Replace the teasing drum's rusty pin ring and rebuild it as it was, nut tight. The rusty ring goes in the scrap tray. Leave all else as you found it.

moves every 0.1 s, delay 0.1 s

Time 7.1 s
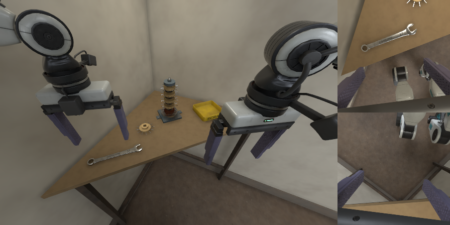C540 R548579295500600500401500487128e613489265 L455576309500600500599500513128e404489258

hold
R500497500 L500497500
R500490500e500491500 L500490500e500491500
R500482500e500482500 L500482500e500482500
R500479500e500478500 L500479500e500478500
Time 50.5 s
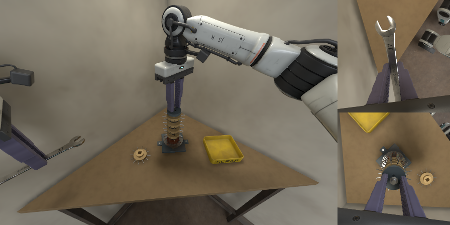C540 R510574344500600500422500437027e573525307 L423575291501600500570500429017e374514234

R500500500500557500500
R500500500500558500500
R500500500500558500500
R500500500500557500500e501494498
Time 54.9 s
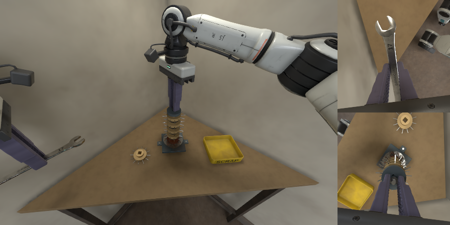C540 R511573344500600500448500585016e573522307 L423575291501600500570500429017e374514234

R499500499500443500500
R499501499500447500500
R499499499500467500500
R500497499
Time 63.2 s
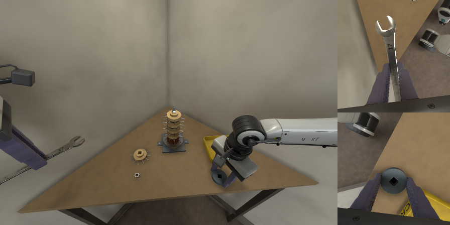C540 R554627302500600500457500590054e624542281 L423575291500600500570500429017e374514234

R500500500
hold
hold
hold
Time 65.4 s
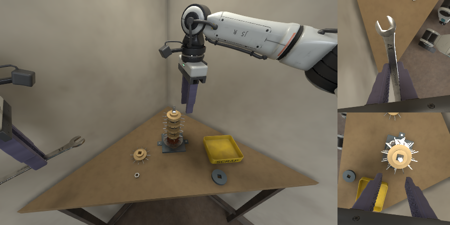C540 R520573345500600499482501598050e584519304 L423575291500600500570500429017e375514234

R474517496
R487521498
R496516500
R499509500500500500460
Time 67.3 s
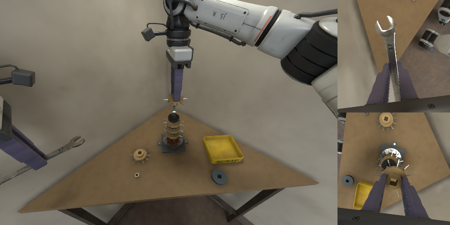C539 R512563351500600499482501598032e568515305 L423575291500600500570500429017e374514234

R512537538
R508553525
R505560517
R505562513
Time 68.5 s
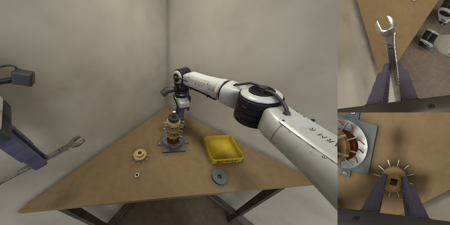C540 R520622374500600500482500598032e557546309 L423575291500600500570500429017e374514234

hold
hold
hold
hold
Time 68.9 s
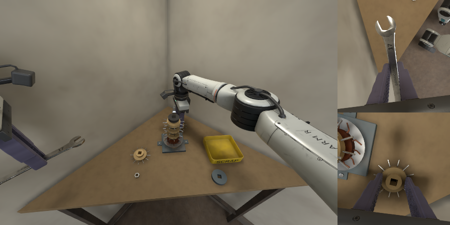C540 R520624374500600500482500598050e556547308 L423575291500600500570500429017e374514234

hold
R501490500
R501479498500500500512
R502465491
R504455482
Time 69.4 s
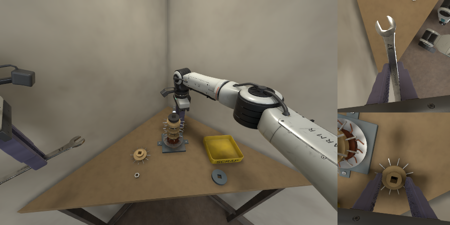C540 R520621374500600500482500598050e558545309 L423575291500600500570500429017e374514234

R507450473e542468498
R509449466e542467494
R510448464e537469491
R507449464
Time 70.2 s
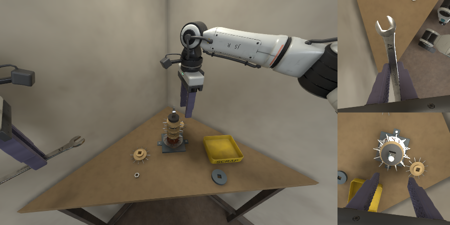C540 R521580348500600501482499598062e583521305 L423575291500600500570500429017e374514234

R472516494
R485521497
R495517499
R499508500500500501460
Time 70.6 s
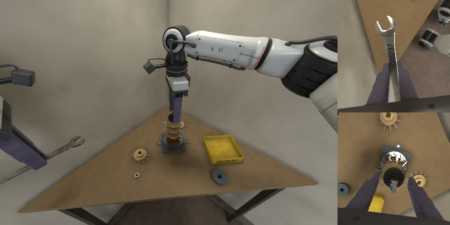C540 R511584344500600500482500598062e575523307 L423575291500600500570500429017e375514234

R500503500500500500460
R500501500500500500460
hold
R501500500500500500460
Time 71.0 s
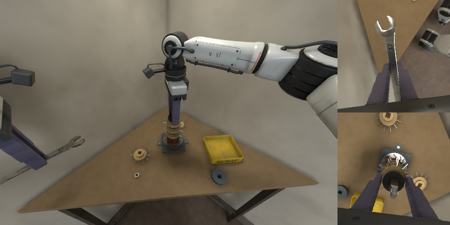C540 R510587344500600500482500598045e575524307 L423575291500600500570500429017e374514234

R501500500500500500490
R500500500500500500490
R500500500500500500490
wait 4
R500490500
R500478500
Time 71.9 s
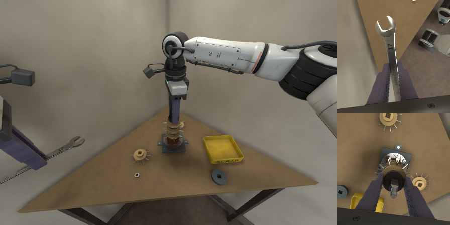C540 R510587344500600500482500598044e575524307 L423575291500600500570500429017e374514234

R500466500
R500460498
R496460490500501500500
R490468478500503500500
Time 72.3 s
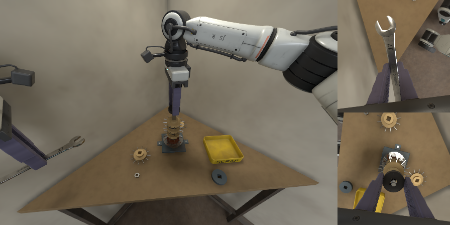C540 R510573344500600500482500598044e574518306 L423575291500600500570500429017e374514234

R483487460500504500500
R479508450500506500500e502495498
R481532455499507500500e502504501
R485549465499507500500
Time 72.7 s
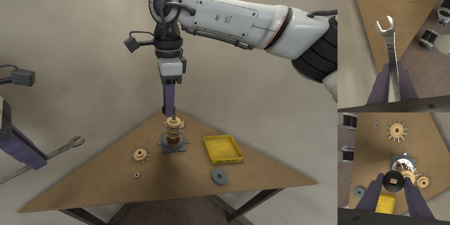C540 R504567329500600501488499599044e573513304 L423575291500600500570500429017e374514234

R489559473499507501500
R490561476499507501500
R491561478499506501500
R491561479500506500500
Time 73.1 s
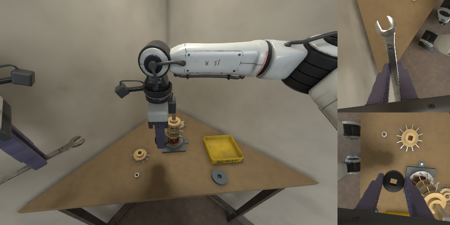C540 R498588317500600500498500600044e572522307 L423575291500600500570500429017e374514234

R492559481500505500500
R494554485500504501500
R496544491500503501500
R499533496
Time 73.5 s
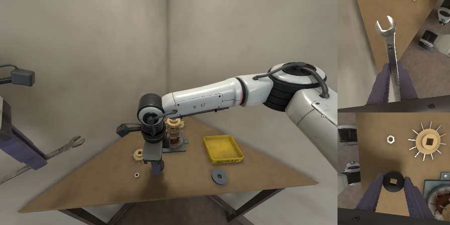C540 R495617308500600500507500600044e568534309 L423575291500600500570500429017e375514234

R500520499
R500509500500500500518
R500503501
hold
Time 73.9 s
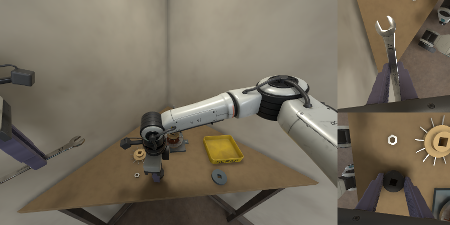C540 R494627307500600500508500600044e567540309 L423575291500600500570500429017e374514234

R500500500
hold
hold
R500489500
R500476502500500500488
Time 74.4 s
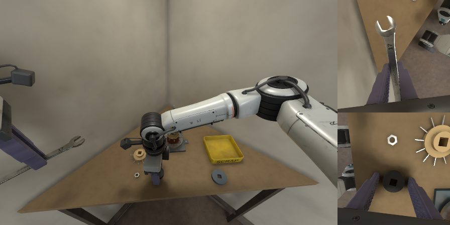C540 R494627307500600500508500600062e567540309 L423575291500600500570500429017e374514234

R500463510500498500500
R500454519500495500500e504475498
R500450532500493500500e502474497
R500451542500491500500
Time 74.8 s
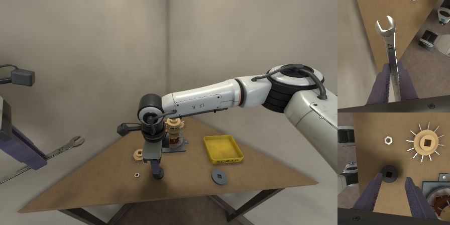C540 R494612311500600500505500600050e568532309 L423575291500600500570500429017e374514234

R500453546500490500500
R501454546500490500500
R507458544500491499500
R514465540501492499500
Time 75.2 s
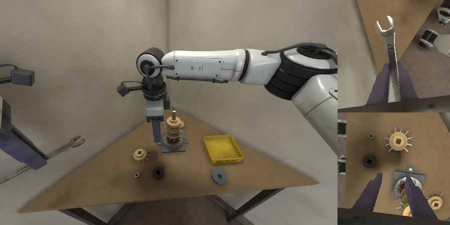C540 R494591331499600499491501600050e566524308 L423575291500600500570500429017e374513234

R527483529501494500500
R536501517
R531515509
R519521504
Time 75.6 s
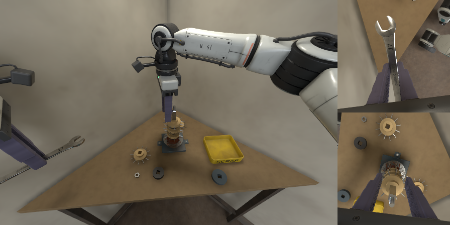C540 R505582343500600500482500598050e571521307 L423575291500600500570500429017e374514234

R508518501
R501510500500500500460
R500503500500500500460
R500501500500500500460
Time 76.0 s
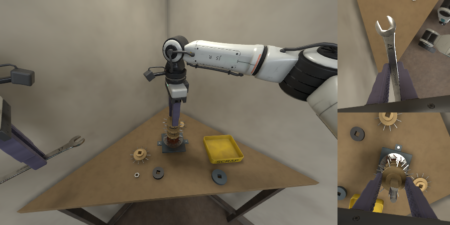C540 R510589344500600500482500598050e576525307 L423575291500600500570500429017e374514234

R500500500
R500500500500500500460
R500500500500500500490
R500500500500500500490
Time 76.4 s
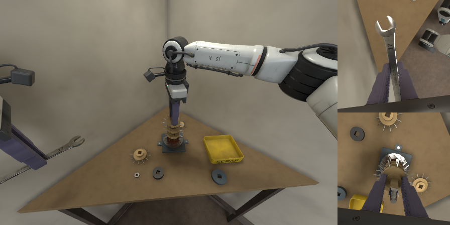C540 R510590344500600500482500598032e576525307 L423575291500600500570500429017e374514234

R500500500500500500490
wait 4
R500489500
R500477500
R500466500
R500459500
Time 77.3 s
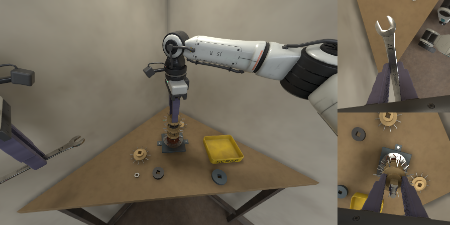C540 R510585344499600500482500598032e575523307 L423575291500600500570500429017e374513234

R500456500
R504457498
R522469492
R542483485e541490489
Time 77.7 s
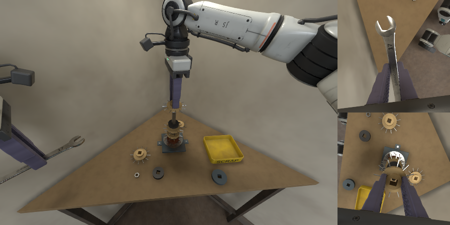C540 R511566344499600500482500598032e573515305 L423575291500600500570500429017e375514234

R555500480
R558514478
R556526479
R554534480499500499500
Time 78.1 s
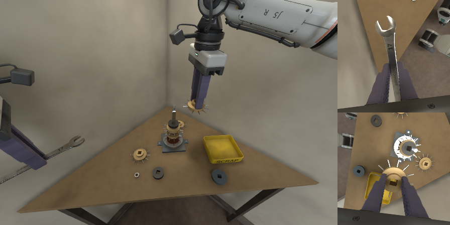C540 R532565336499600501482499598032e596515298 L423575291500600500570500429017e374514234

R553538481
R551538481
R551538481
R551538481e539520461
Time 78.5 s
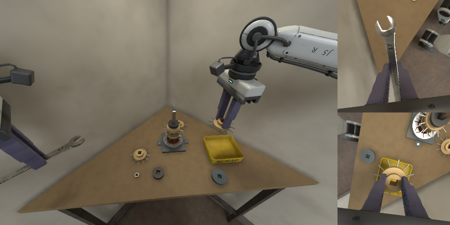C540 R555580328500600500482499598032e618525286 L423575291500600500570500429017e374514234

R551538481e535519458
R551537481e531519455
R552537481
R551537482
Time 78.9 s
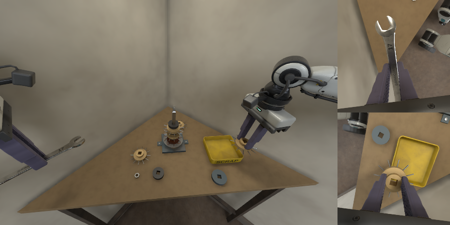C540 R578598319499600500482500598032e633535268 L423576291500600500570500429017e374514234

R547538483
R540539485
R525536491
R510531497
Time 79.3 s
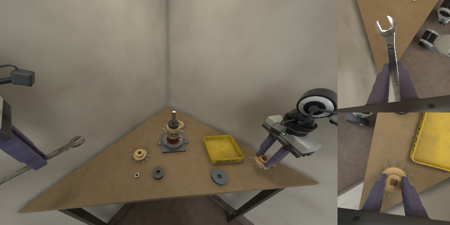C540 R598615311499600500482500598032e640540249 L423575291500600500570500429017e374514234

R502520500
R500510500500500500518
hold
hold
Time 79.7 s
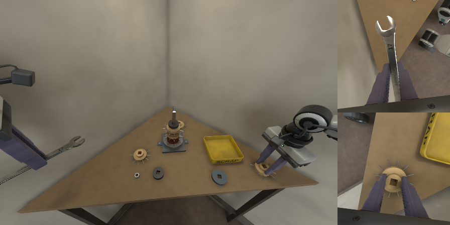C540 R601624310500600500482500598032e641541248 L423575291500600500570500429017e374514234

hold
hold
hold
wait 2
R499490500
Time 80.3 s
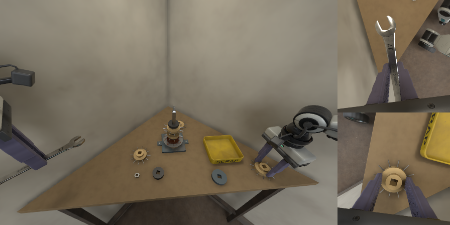C540 R601624310500600500482500598050e641541249 L423575291500600500570500429017e374514234

R497480501500501500512
R484473506500504500500
R468470512500506500500
R455472517500508500500
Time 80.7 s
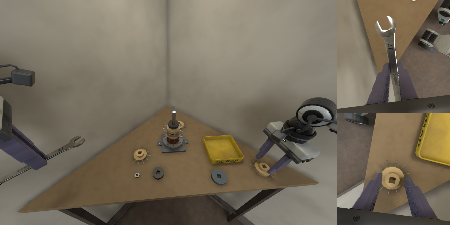C540 R600619311500600500484500599050e640541250 L423575291500600500570500429017e374514234

R448476519500511500500e481488548 Le500500500
R445478520500511500500e475483550
R445478521500511500500e469484550
R445479520500511500500
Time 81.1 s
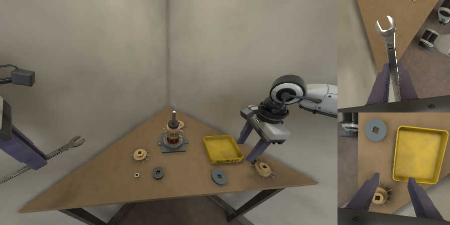C540 R576605320500600500499500600062e632535270 L423575291500600500570500429017e374514234

R444479520500511501500
R444479521500511501500
R444478521501511500500 L500500500
R445479520501511500500
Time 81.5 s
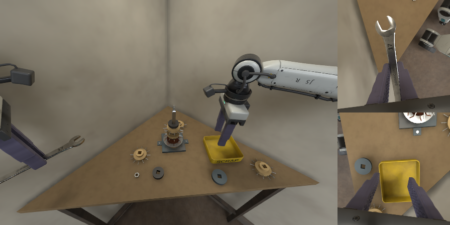C540 R552596329500600499516501599062e615529290 L423575291500600500570500429017e375513234

R445480520500510501500
R448486519501508501500
R451493518501506501500e453492517
R455501516
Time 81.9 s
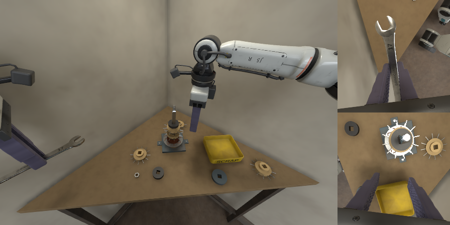C540 R528587338500600499531500595062e593524302 L423575291500600500570500429017e375513234

R461508514
R475517510501500500500
R487521505
R495516502
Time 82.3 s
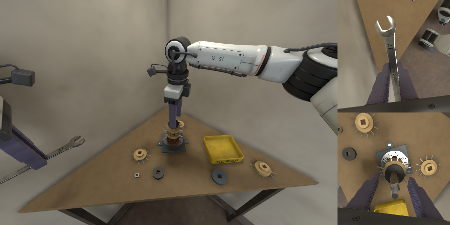C540 R511591344501600499534500594062e577525307 L423575291500600500570500429017e375514234

R499509501501500501460
R501503500500500501460
R501501500500500500460
hold
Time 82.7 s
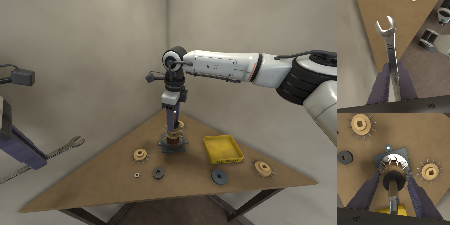C540 R510596344500600500534500594062e576528308 L423575291500600500570500429017e374514234

R500500500500500500460
R500500500500500500490
R500500500500500500490
R500500500500500500490
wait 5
R500490500
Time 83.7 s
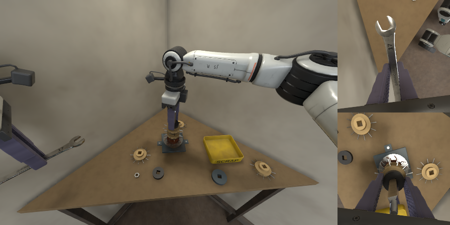C540 R510596344500600500534500594044e576528308 L423575291500600500570500429017e374514234

R500478500
R500467500
R500460500
R500457500
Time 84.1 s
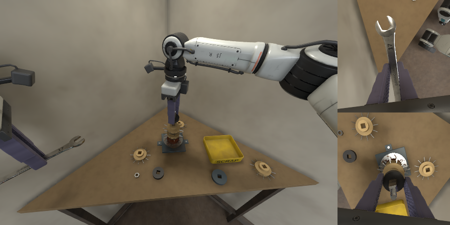C540 R510585345500600500534500594044e575524307 L423575291500600500570500429017e374514234

R501458498
R508462491500501500500
R517469481500502500500
R528488468500504500500
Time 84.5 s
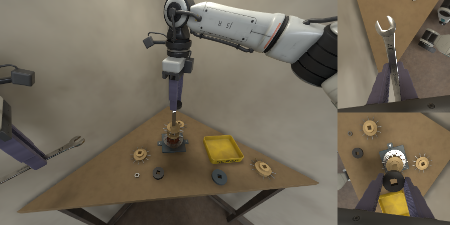C540 R513567342500600500535500594044e575516305 L423575291500600500570500429017e375514234

R536509460499507500500e550501487
R533533465499507500500e545511489
R525550473499507500500e536520492
R518560480498507499500
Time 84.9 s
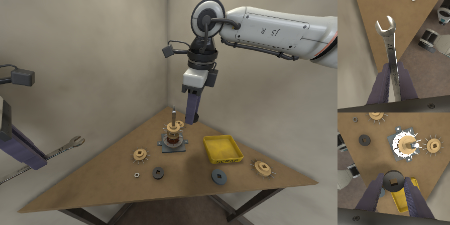C539 R524572329499600502542499591044e594516300 L423575291500600500570500429017e374514234

R515562483499507500500
R514562484500506500500
R513560485500506500500
R511558487500506500500
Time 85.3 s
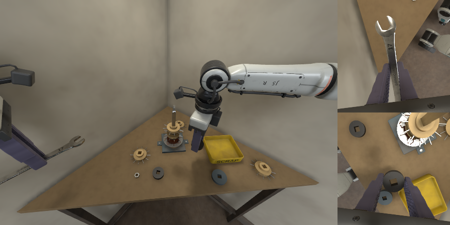C540 R532602319500600500552500585044e603528298 L423575291500600500570500429017e374514234

R509554489500504500500e507521498
R506543494500502500500
R503532498
R501520499
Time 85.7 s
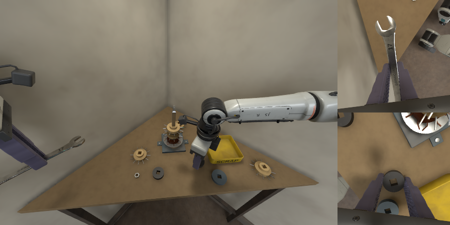C540 R536624316500600500557500582044e606538297 L423575291500600500570500429017e374514234

R500509500500500501518
hold
R500500501
hold
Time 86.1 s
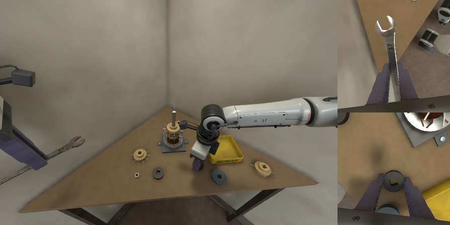C540 R536627316500600500557500582044e606541297 L423575291500600500570500429017e374514234

hold
hold
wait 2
R500489500
R499476501501500500488
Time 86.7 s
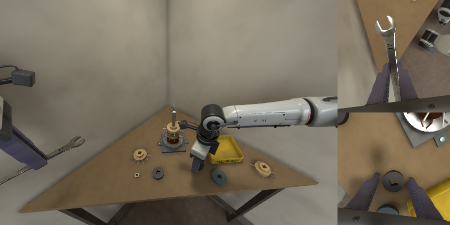C540 R536627316500600500557500582062e606541297 L423575291500600500570500429017e374514234

R494461508503500504500
R488451517506500509500
R480447529510500515500e515482488
R473448537513500520500
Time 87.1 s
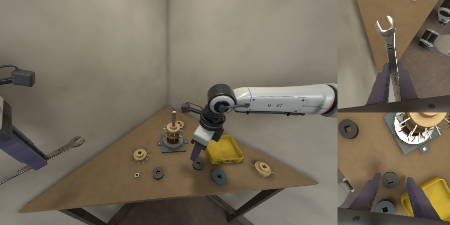C540 R533612319493600505557500582056e609535295 L423576291500600500570500429017e374514234

R469452540513500520500
R467461540512500517500
R464480535508500510500
R464500528503500504500
